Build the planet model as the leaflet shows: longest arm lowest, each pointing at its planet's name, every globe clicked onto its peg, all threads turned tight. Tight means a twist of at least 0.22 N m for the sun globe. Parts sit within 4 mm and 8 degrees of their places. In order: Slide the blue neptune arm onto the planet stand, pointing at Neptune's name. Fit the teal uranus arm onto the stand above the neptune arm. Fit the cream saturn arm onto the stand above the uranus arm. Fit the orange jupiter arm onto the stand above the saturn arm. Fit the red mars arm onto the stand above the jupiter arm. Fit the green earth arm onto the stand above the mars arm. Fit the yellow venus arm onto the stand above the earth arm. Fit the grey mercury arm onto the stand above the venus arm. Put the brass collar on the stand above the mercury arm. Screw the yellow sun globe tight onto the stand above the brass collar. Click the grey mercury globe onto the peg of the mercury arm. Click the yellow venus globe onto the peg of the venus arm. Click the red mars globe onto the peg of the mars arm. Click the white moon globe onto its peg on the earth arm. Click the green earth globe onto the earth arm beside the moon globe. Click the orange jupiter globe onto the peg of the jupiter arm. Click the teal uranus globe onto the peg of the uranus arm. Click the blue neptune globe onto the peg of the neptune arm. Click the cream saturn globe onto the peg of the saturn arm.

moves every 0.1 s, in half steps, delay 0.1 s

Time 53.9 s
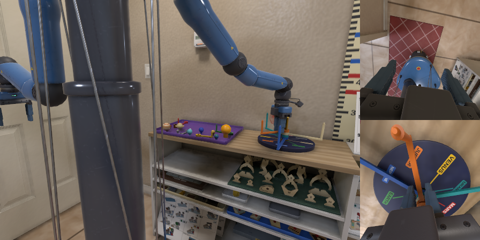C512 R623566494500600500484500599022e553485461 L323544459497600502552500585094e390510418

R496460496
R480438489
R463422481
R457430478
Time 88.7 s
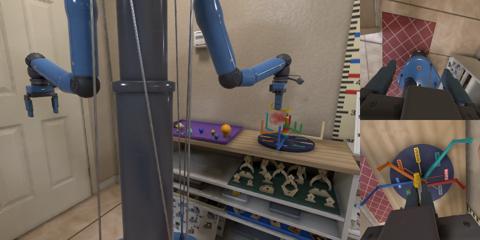C512 R623539502500600500558500581009e548497467 L342539477497600502552500585094e407505437

R500512494493500487500
R499522496496500490500
R497530497499500496500
R499534496
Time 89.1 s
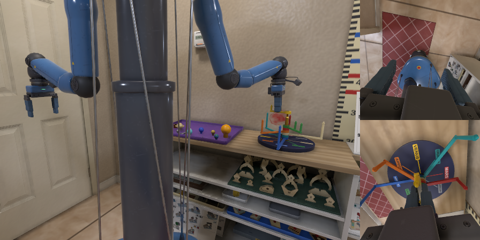C512 R624542502506600497558499581009e546499467 L342539477497600502552500585094e407505437

R499534496
R497534497
R499534496
R499532496
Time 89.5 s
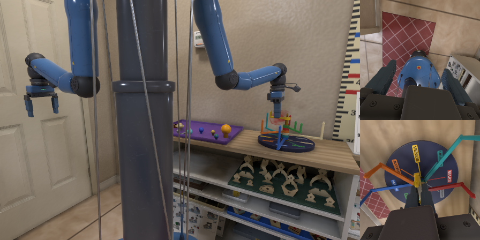C512 R624550502506600496558500581009e545499467 L342539477497600502552500585094e407505437

R499528496
R499520496
R499512496
R499508496
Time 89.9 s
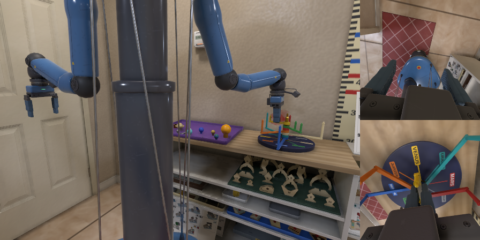C512 R624556502506600496558499581009e544499467 L342539477497600502552500585094e407505437

R499510496
hold
hold
R499502496500500500513
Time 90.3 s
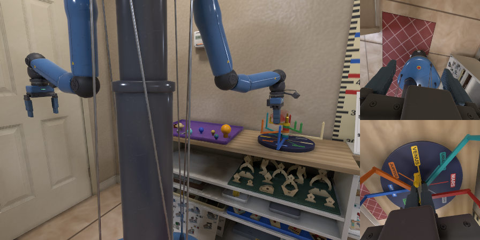C512 R624557502506600496558499581009e544499467 L342539477497600502552500585094e407505437

hold
hold
hold
R499496499
R496482499
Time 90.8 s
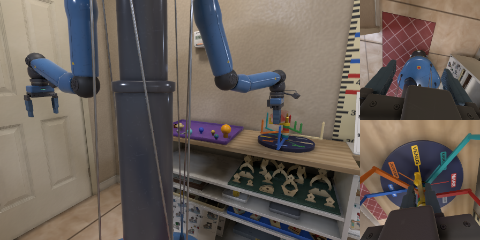C512 R624557502506600496558500581022e544499467 L342539477497600502552500585094e407505437

R496464499
R497448497
R493440499500502500500
R475458503501510501500
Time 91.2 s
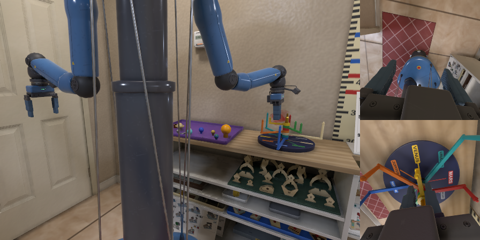C512 R624550502506600496558499581022e544499467 L342539477497600502552500585094e407505437

R451484511501518501500
R420498523503528500500
R393502530503538500500
R379502534503542500500
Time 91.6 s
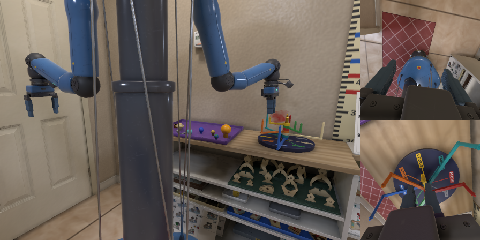C512 R610544506506600497572498570022e534502465 L342539477497600502552500585094e407505437

R376502534503544500500
R375502535504546501500
R373502536506546503500
R373504536504544504500
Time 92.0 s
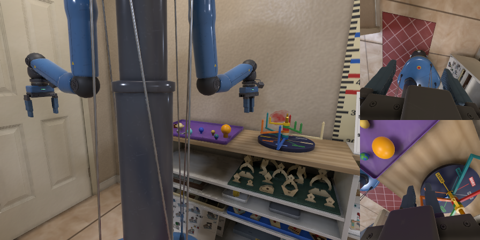C512 R587544514506600497589496546022e523505460 L342539477497600502552500585094e407505437

R373504536503544503500
R373504536503546503500
R371504537504546504500
R371502537504546504500
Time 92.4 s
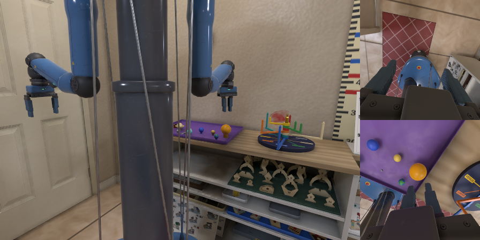C512 R560544522504600498599497512022e515505453 L342539477497600502552500585094e407505437

R373504536503546503500
R375510538503544503500
R375520538503544503500
R382542536503542503500
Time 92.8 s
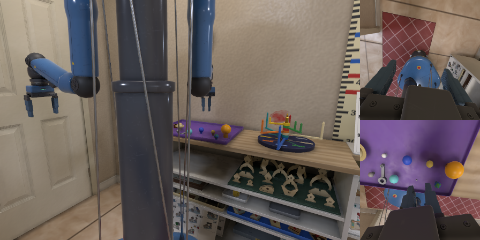C512 R533545530502600499597498478022e514505451 L342539477497600502552500585094e407505437

R393566533503538503500
R411584526501532504500
R431592520501524504500
R458572509501514501500
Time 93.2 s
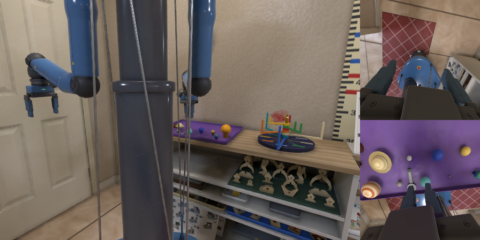C512 R508561538501600500586499449022e514505457 L342539477497600502552500585094e407505437

R480544503501506501500
R493524502
R496512499
R496506499
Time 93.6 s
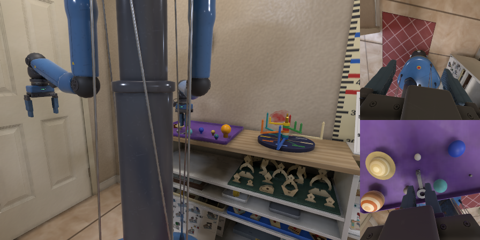C512 R505569539501600500583500445022e514505458 L342539477497600502552500585094e407505437

hold
hold
hold
R497516497
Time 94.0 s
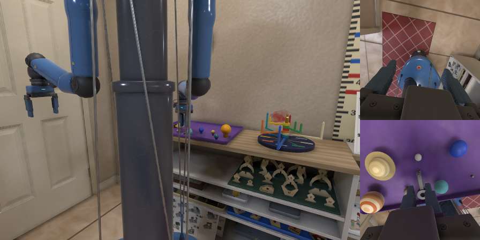C512 R504570540500600500584500445022e514505458 L342539477497600502552500585094e407505437

R499534496
R499542496
R499542499500502500500
R499530499
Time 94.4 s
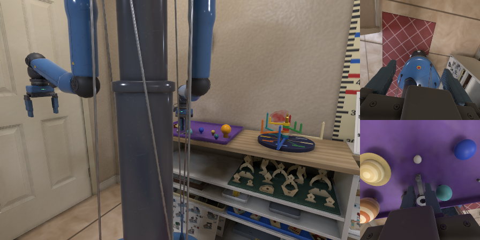C512 R505577539500600500583500445022e513505458 L342539477497600502552500585094e407505437

R497516497
hold
hold
hold
hold
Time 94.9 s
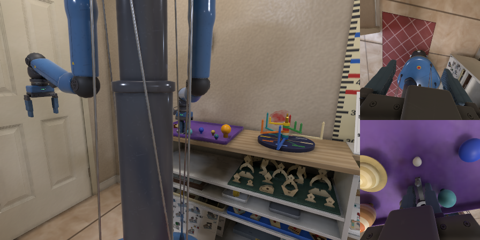C512 R505580539500600500583500444022e513505459 L342539477497600502552500585094e407505437

R499502499500500500478
hold
hold
hold
hold
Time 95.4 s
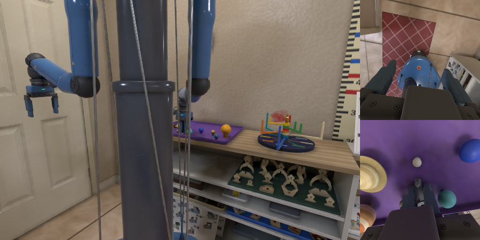C512 R505581540500600500583500444009e513505459 L342539477497600502552500585094e407505437

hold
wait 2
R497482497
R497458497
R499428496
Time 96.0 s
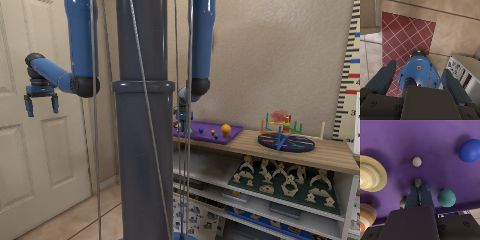C512 R505579540500600500583500444009e513505459 L342539477497600502552500585094e407505437

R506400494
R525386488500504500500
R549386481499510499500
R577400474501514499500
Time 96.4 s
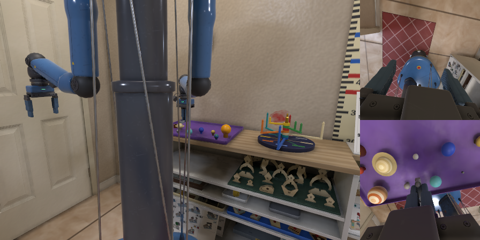C512 R507558539500600501582501443009e514505456 L342539477497600502552500585094e407505437

R598420470504516499500
R612448464504520499500
R624472461503522497500
R629490458501522496500
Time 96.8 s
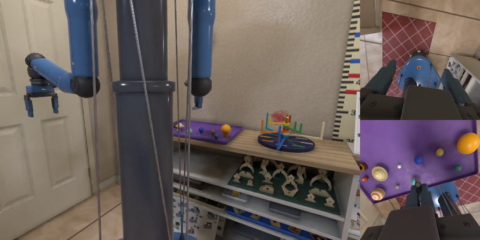C512 R528540533500600504575503433009e514505452 L342539477497600502552500585094e407505437

R629498458501522496500
R629500458500522497500
R632502458499524496500
R634502456499524496500
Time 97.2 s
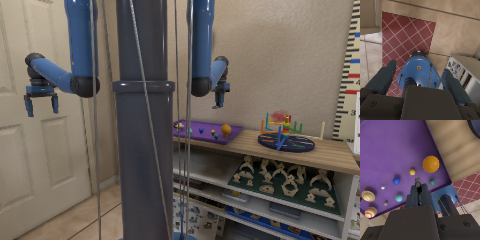C512 R557539524501600505563503422009e515505453 L342539477497600502552500585094e407505437

R632502455497522497500
R631500456497522500500
R631500456497522500500
R632500455496524501500
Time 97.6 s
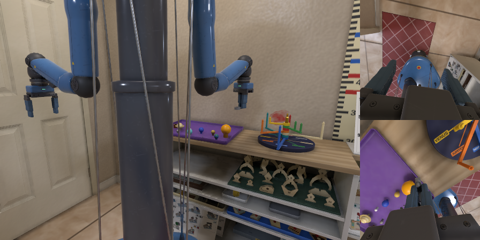C512 R586539515502600503548502412009e524505460 L342539477497600502552500585094e407505437

R631500454494524503500
R631500456497522503500
R631498456500522500500
R625498456500522497500
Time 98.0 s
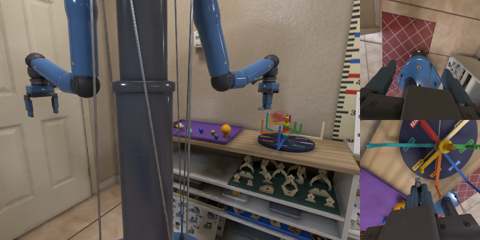C512 R618539505499600500531501405009e548498468 L342539477497600502552500585094e407505437

R614498460500520497500
R580498472499514499500
R545498482499508499500
R522498488501504499500
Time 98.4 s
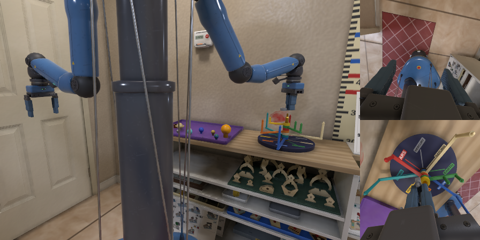C512 R639539499499600500519500402009e561491469 L342539477497600502552500585094e407505437

R510498493501502499500
hold
R499500496
hold
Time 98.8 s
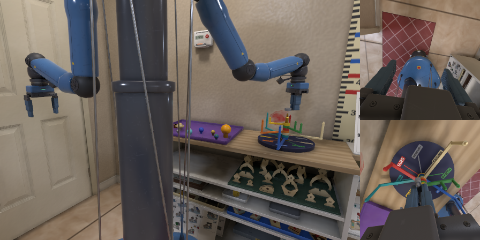C512 R642539498500600500517500401009e563489469 L342539477497600502552500585094e407505437

hold
R496508493500502500500
R494518492
R494526494
R496530496
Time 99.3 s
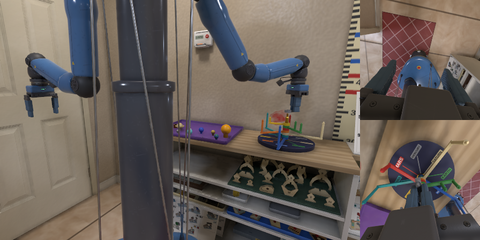C512 R642542497500600500516500401009e563490469 L342539477497600502552500585094e407505437

R496532496
R497532497
R497532497
R496530496
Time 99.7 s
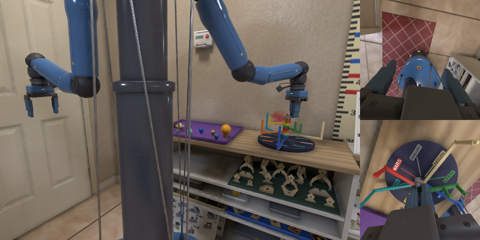C512 R642549497500600500516500401009e562490468 L342539477497600502552500585094e407505437

R496522496
R496512496
R496510496
R496510496
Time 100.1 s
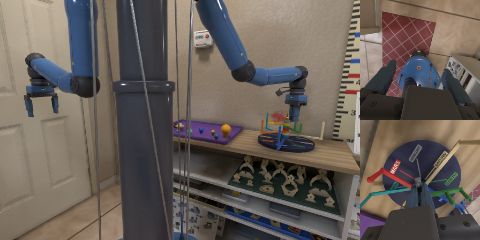C512 R642554497500600500516500401009e562490468 L342539477497600502552500585094e407505437

R496506496
hold
hold
R496500496500500500531
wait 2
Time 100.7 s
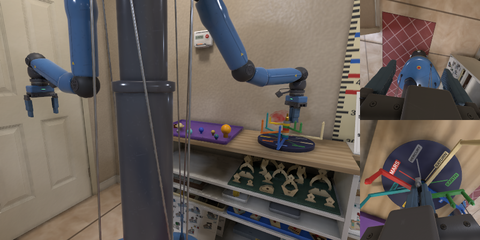C512 R642555497500600500516500401009e562490468 L342539477497600502552500585094e407505437

hold
R497498497
hold
hold
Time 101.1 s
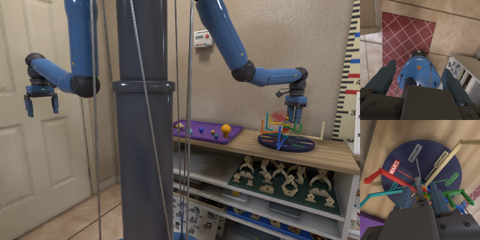C512 R642555497500600500516500401040e562490468 L342539477497600502552500585094e407505437

hold
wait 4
R497488497
R497472497
R494450497
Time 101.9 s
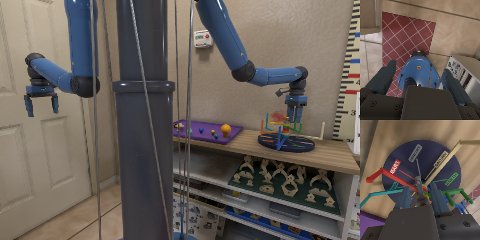C512 R642552497500600500516500401040e562490468 L342539477497600502552500585094e407505437

R492428500
R478432509
R451460522
R423488537500498500500
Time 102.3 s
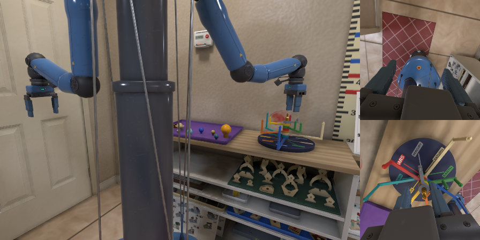C512 R637539500500600500516500401040e559492469 L342539477497600502552500585094e407505437

R399504550500496500500
R387514557501496501500
R382520559501496501500
R380522559
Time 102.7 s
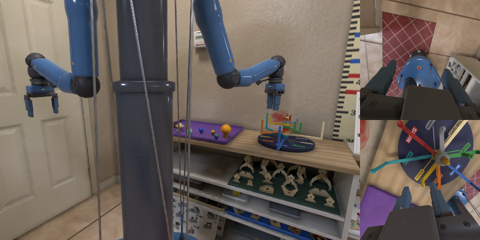C512 R614541512501600500519500402040e543499469 L342539477497600502552500585094e407505437

R380522559500496500500
R382524559
R384524560501496501500
R384524560501496501500
